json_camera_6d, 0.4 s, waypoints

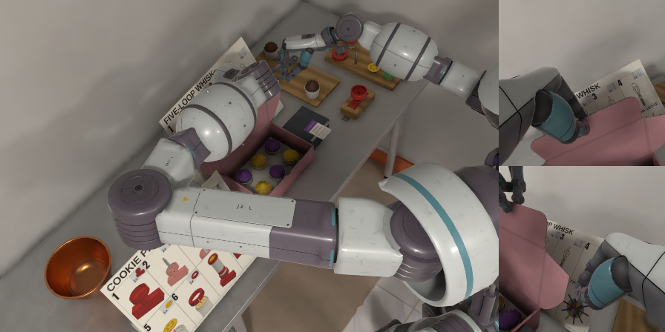R 114 -290 1604, -34 72 60, -90 -43 0, 0, tips 21 47 153, 27 62 154, 9 54 86. L -40 -203 1434, 5 35 94, 77 58 -26, 0, tips 21 -46 153, 25 -67 155, 9 -54 93. Base. Camera 2159, -10 -58 -81
{"right": {"position": [0.114, -0.290, 1.604], "rotation": [-0.260, 0.545, -0.797, -0.902, -0.432, -0.001], "gripper": 0.000, "thumb": [0.021, 0.047, 0.153], "index": [0.027, 0.062, 0.154], "middle": [0.009, 0.054, 0.086]}, "left": {"position": [-0.040, -0.203, 1.434], "rotation": [0.635, -0.736, 0.235, 0.770, 0.582, -0.260], "gripper": 0.000, "thumb": [0.021, -0.046, 0.153], "index": [0.025, -0.067, 0.155], "middle": [0.009, -0.054, 0.093]}, "base": [0.000, 0.000, 0.000]}

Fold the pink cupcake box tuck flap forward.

{"right": {"position": [0.114, -0.290, 1.604], "rotation": [-0.260, 0.545, -0.797, -0.902, -0.432, -0.001], "gripper": 0.000, "thumb": [0.021, 0.051, 0.152], "index": [0.027, 0.065, 0.154], "middle": [0.009, 0.054, 0.086]}, "left": {"position": [-0.035, -0.199, 1.431], "rotation": [0.645, -0.727, 0.236, 0.764, 0.613, -0.201], "gripper": 0.000, "thumb": [0.022, -0.054, 0.151], "index": [0.026, -0.058, 0.152], "middle": [0.009, -0.054, 0.088]}, "base": [0.000, 0.000, 0.000]}
